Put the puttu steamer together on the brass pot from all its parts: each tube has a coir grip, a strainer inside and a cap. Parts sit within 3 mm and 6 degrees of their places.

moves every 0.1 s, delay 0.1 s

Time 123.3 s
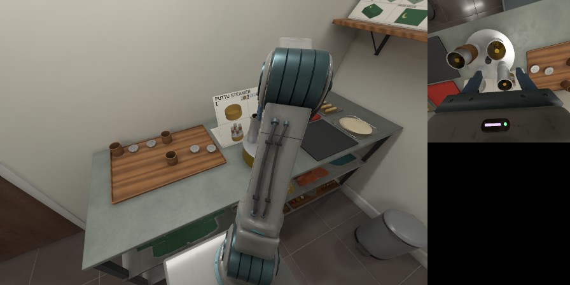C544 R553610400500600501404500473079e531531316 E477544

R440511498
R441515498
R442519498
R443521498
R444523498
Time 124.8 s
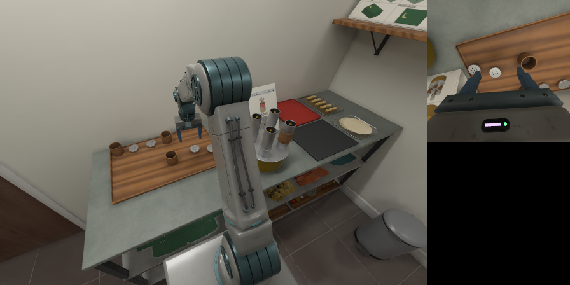C544 R467642397500600500404500473082e501539327 E477544

R446525499
R450526499500500501500
R462529499
R476530499
R489524500
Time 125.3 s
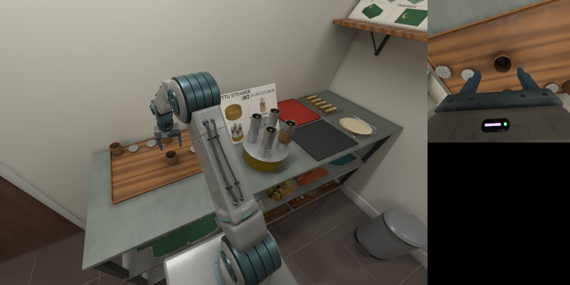C544 R446654396499600500404499473082e490548333 E477544

R497516500
R500507500
R501503500
hold
hold
R500505500
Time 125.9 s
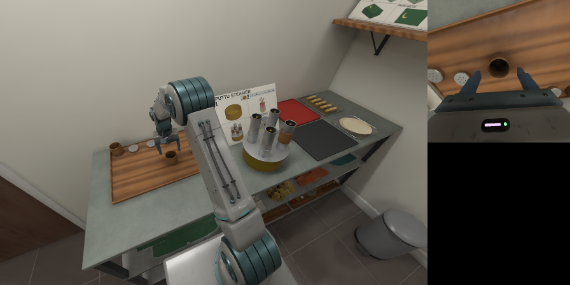C544 R444660396499600500404499473082e487551336 E477544

R500512500
R500522500
R500527500
R500525500
R500517500
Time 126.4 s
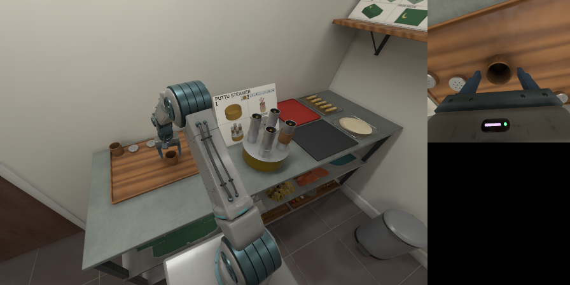C544 R444669396499600500404499473082e486555339 E477544

R500508500
hold
hold
R500500500500500500460
R500500500500500500460
R500500500500500500460
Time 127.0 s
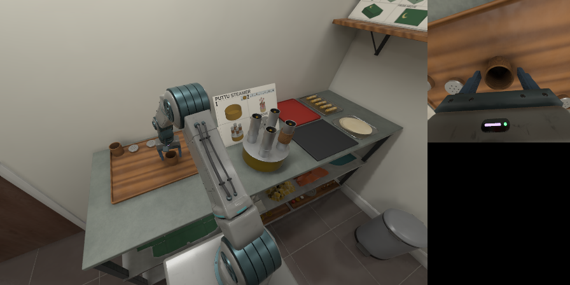C544 R444672396499600500404499473073e485557340 E477544

R500499500500500500490
R500498500500500500490
R500493500500500500490
R502486500
R508473501
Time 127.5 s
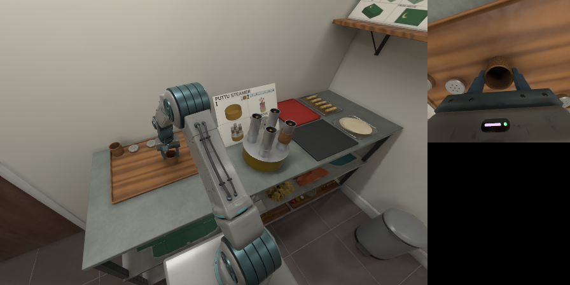C544 R444669396499600500404499473058e485556339 E477544

R516463503
R529460506
R540463509
R548466511
R550467511
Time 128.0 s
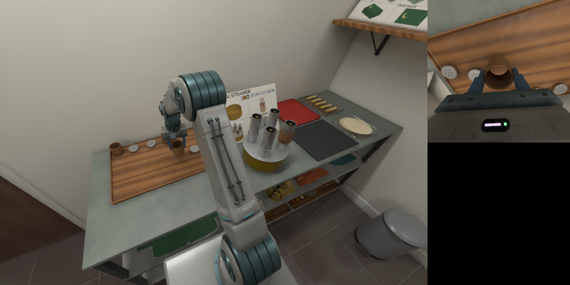C544 R459651400499600500404499473058e496545334 E477544

R550468510
R549468510
R549468511
R549468511
R549468511
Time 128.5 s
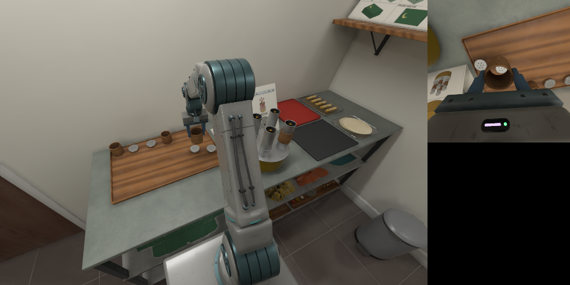C544 R482637404499600500404499473058e507539329 E477544

R549468511
R550468511
R550468511
R549468511
R549468511
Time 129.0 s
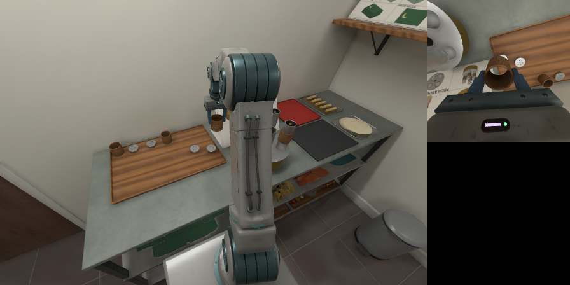C544 R506621410499600500404499473058e517536326 E477544

R549468511
R550469511
R550471511
R551473511
R553477512
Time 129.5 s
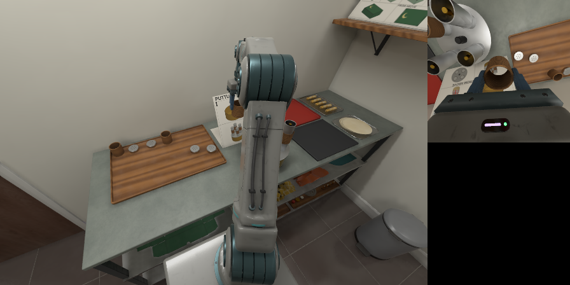C544 R534604416499600500404499473058e527537328 E477544

R555481512
R557485513
R557486513500500499500
R555487513
R552489512
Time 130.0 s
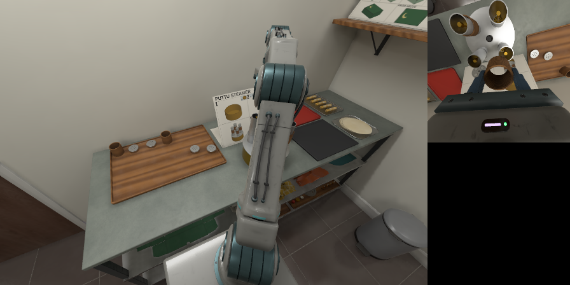C544 R559596421499600500404499473058e536543335 E477544

R544499510
R534510508
R518514504
R506512502
R500506500
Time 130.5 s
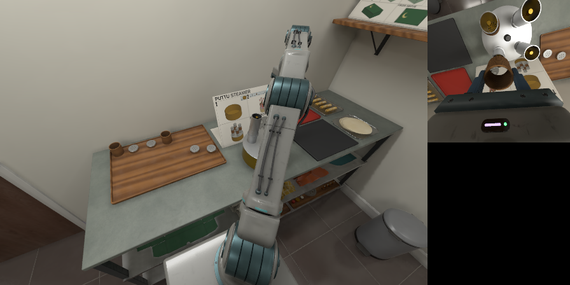C544 R576598425499600500404499473058e546554343 E477544

hold
hold
hold
hold
R500505499
R500511499
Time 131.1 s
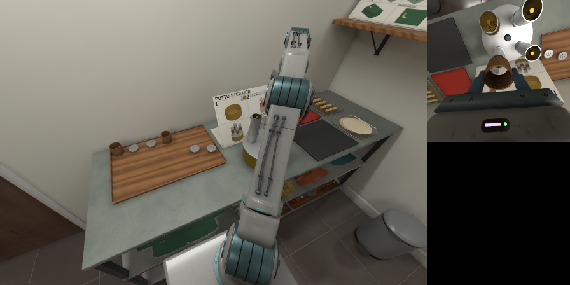C544 R576599425499600501404500473058e546554343 E477544

R500517499
R500521500
R500520500
R500515500
R500510500
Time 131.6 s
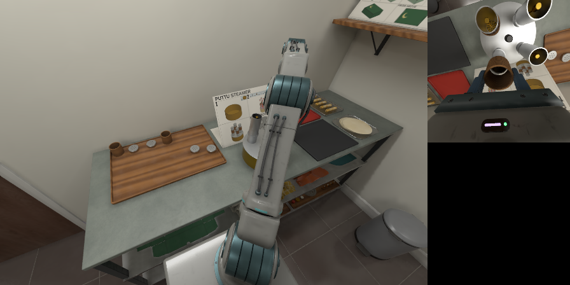C544 R576608425499600500404499473058e545553342 E477544

R500509499
hold
hold
hold
hold
R500505500
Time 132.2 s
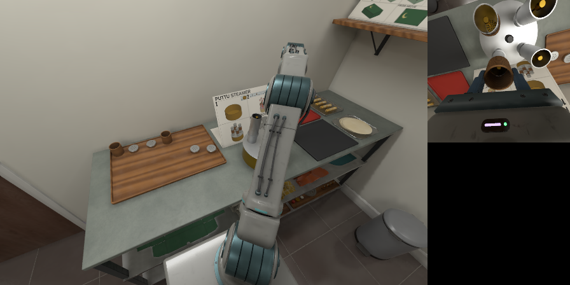C544 R576611425499600501404500473058e545552342 E477544

R500511500
R500522500
R500530500
R500537500
R500538500
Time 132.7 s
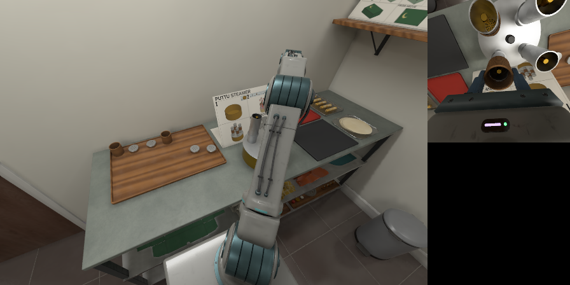C544 R576619425499600500404499473058e545553342 E477544

R500534500e505505503
R500526500
R500517500
R500511500500500500518
hold
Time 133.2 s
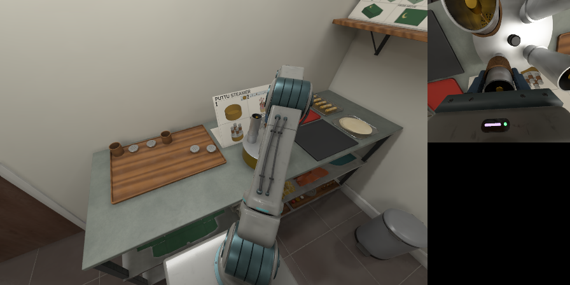C544 R576634425499600500404499473058e547555344 E477544

R500502499
R500500499
R500499500
R500493500
R500486500
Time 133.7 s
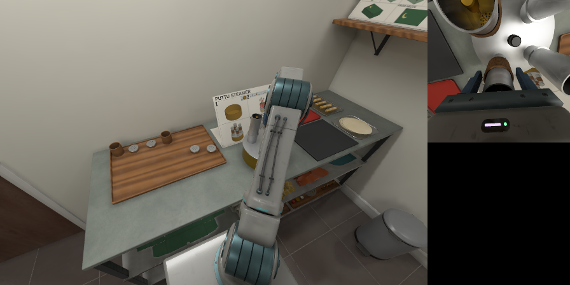C544 R576635425499600500404499473076e547555344 E477544

R500472500
R500459500
R498448500
R494446500
R478459502
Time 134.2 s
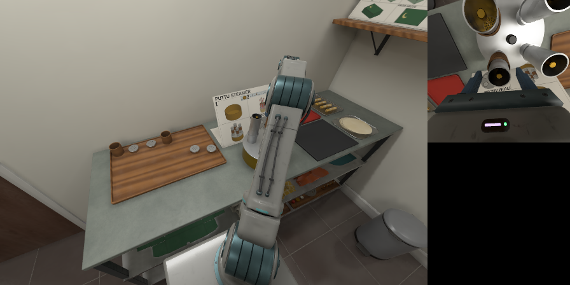C544 R576620425499600501404500473076e546553342 E477544

R461477504501499501500
R448497505502498501500
R444509504
R444516504501498500500
R444518505501498501500
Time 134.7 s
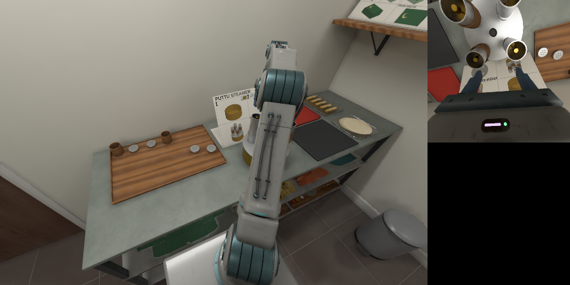C544 R558610427499600502404499472076e538547339 E477544

R444518504501497501500
R444518504501498501503
R443518505502498501500
R444518505502498501500
R444518504502498501500
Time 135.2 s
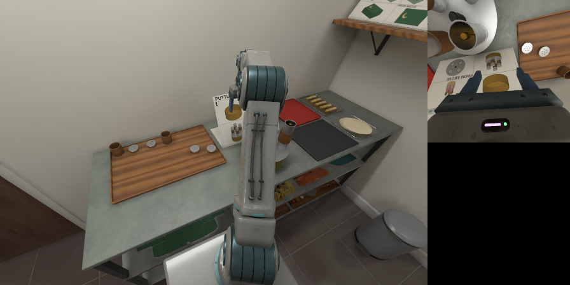C544 R529619429498600504405499468079e527546339 E477544

R444517504501498500500
R443517505501498500500
R444518505502498501500
R445518505502498501500
R445517504502498501503
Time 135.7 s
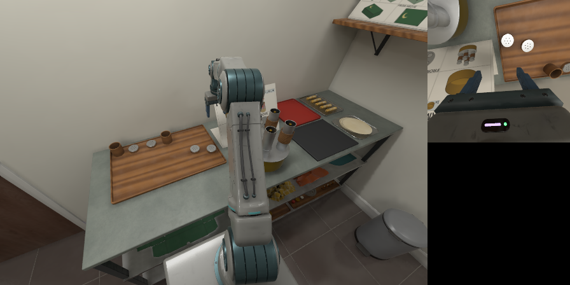C544 R501628431497600507406499465079e515549342 E477544

R444517505502498501500
R443518505
R444518505501498501500
R443518505502498501500
R444517505502498501500
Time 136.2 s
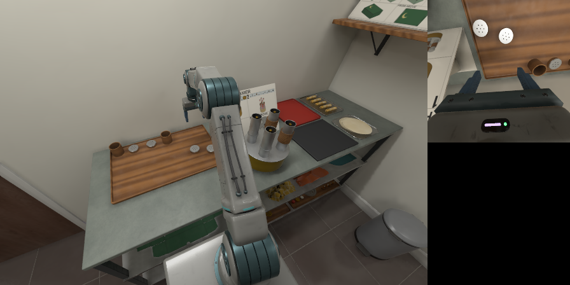C544 R470638434495599509408499461082e500558348 E477544

R444517504502498501500
R444518505502498501500
R444518505502498501500
R446519505502498500500
R451522504501498500500
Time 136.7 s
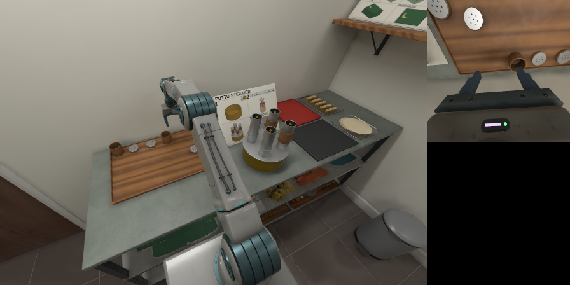C544 R445646436494599511409499459082e488570352 E477544

R463526503501498501500
R477527502
R490522501
R497515501
R500507501
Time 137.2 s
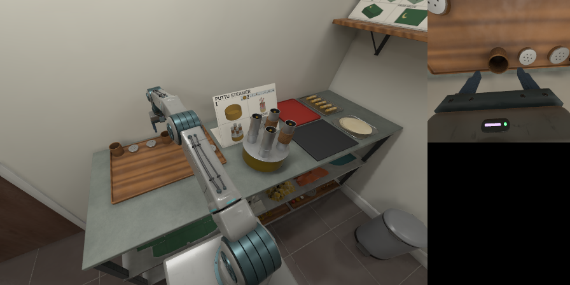C544 R429658437493599512410499457082e478587355 E477544

hold
hold
hold
R501500500
R501503500
R501508500
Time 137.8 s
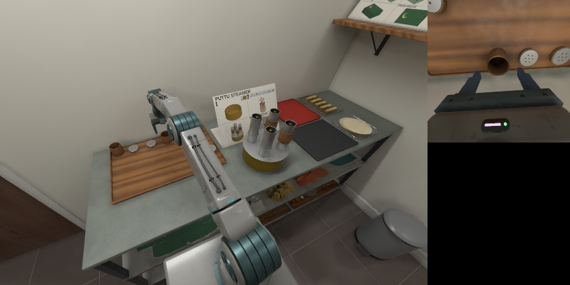C544 R429660437493599513410499457082e478587355 E477544

R501516500
R501525500
R500526500
R500521500
R500511500
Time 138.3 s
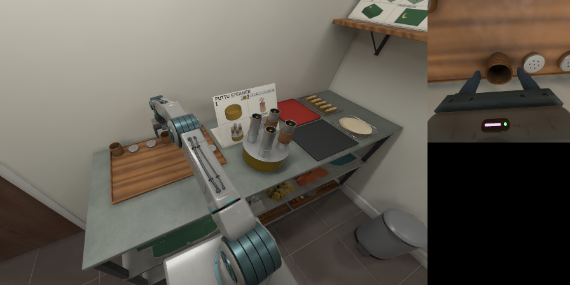C544 R429670437493599512410499457082e477590356 E477544

hold
hold
hold
R500500500500500500460
R500500500500500500460
R500500500500500500460
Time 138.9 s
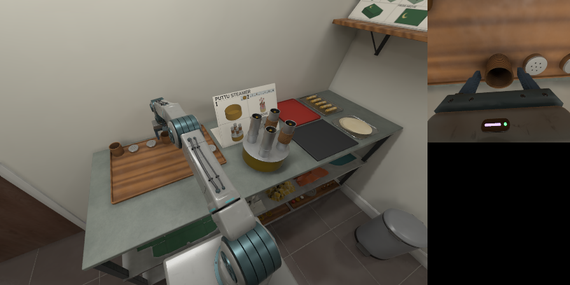C544 R429671437493599513410499457074e477592356 E477544

R500500500500500500490
R500496499500500500490
R501490499500500500490
R505479498
R513467496
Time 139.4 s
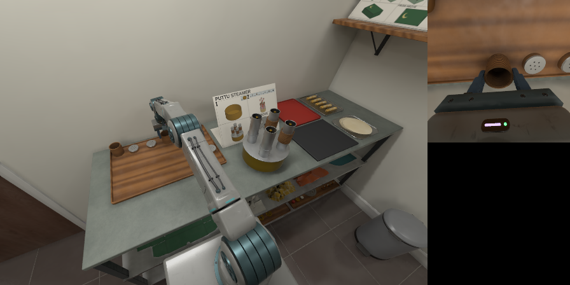C544 R430668437493599513410499457059e478589356 E477544

R525461491500501500500
R538463486500502500500
R548469482
R552472482499502500500
R553473481499502499500
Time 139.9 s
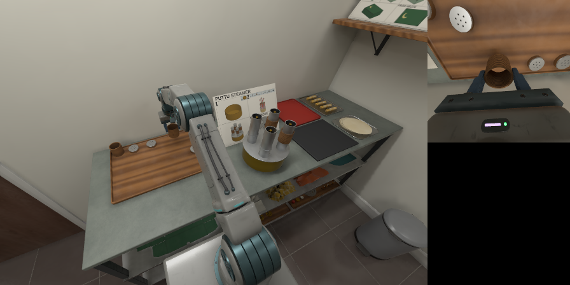C544 R446652431493599513409499458059e487568350 E477544

R552474481499502499500
R552474481500502499500
R552473482500502500500
R552473482500502500500
R552473482499502500500
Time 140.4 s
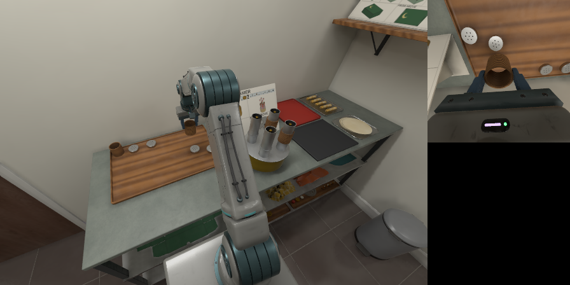C544 R474638421493599514408499462059e505545336 E477544

R551474481499502500500
R551473482499502500500
R552473482500502499500
R552473482500502499500
R551474481499502500500
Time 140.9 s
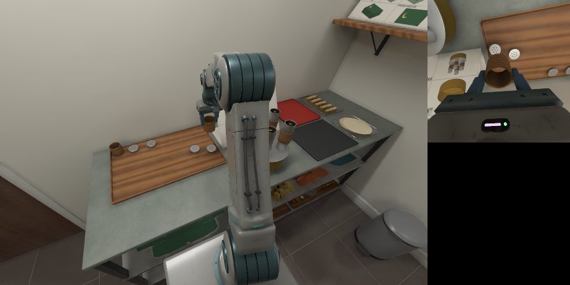C544 R500624412494599514406499465059e516534322 E477544

R551474481499502500500
R551474482500502500500
R551473482500502500500
R551473482500502500500
R552473482499502500500
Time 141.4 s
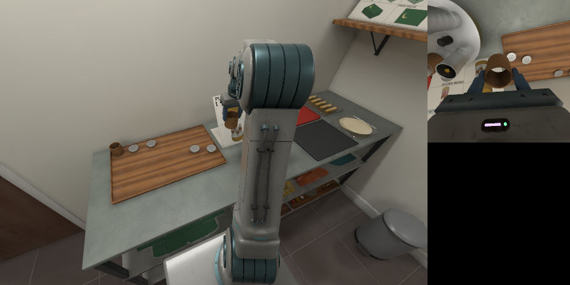C544 R523612404494599514405499468059e523529312 E477544

R551474481499502499500
R552474482500503499500
R551474482
R550474482500502500500
R545482484499502500500
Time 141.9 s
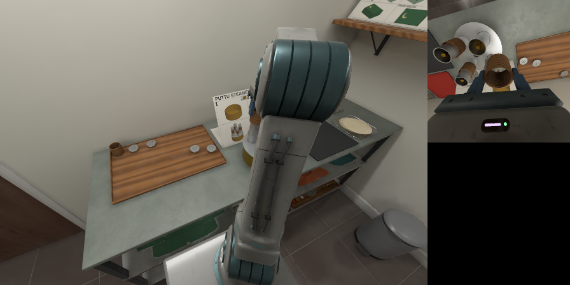C544 R551598394495599514404499472059e528525302 E477544

R538495487
R526506491
R513511495
R503509499
hold
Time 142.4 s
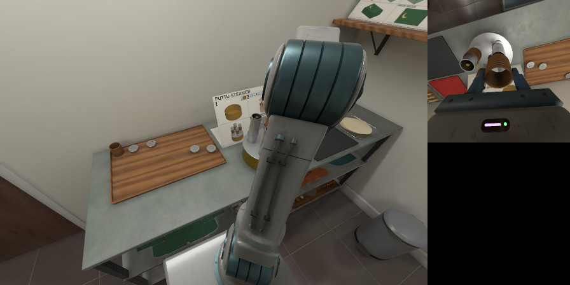C544 R563599390495599514404499473059e531525301 E477544

hold
R500500500
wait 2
R500505500
R500510500
R500516501
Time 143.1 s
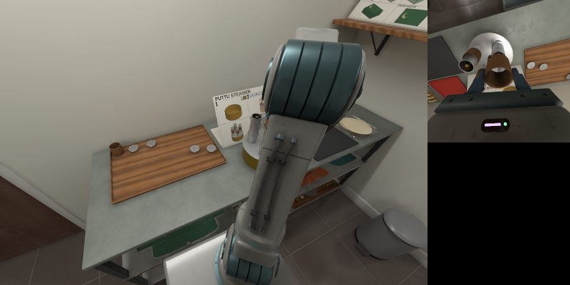C544 R563601390496599514404499473059e531526302 E477544

R500519501
R500519500
R500515500
R500510500
R500508500
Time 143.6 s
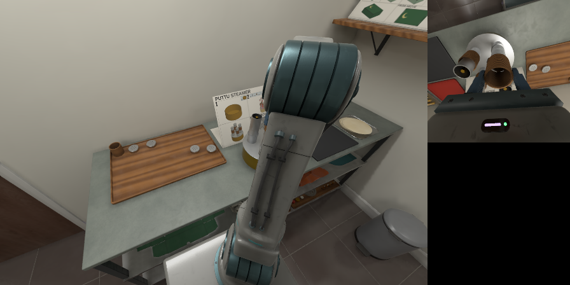C544 R563609390496599513404499473059e531526304 E477544

hold
hold
R500500500
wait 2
R500504500
R500511500
R500522500
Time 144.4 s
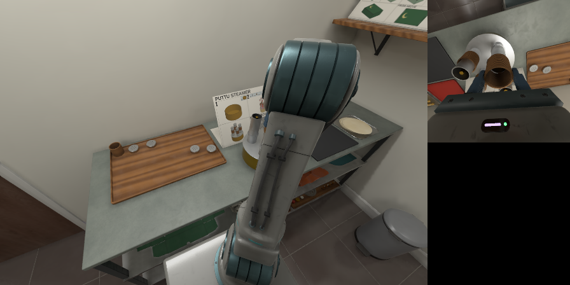C544 R563611390496599514404499473059e532527305 E477544

R500531500
R500536500
R500537500
R500533500
R499527500
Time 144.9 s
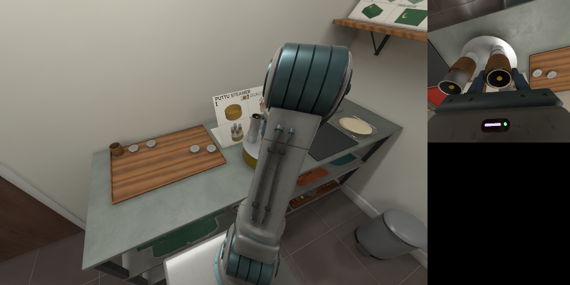C544 R563626390496599513404499473059e533528310 E477544

R499518499
R500511499500500500517
R500505500
R500502500
hold
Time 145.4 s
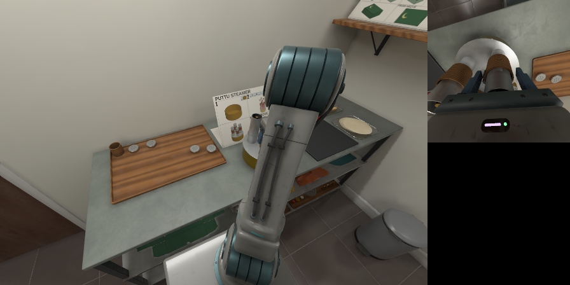C544 R562635390495599513404499473076e534530313 E477544

R500498500
R500493500
R500486500
R500472500
R500459500
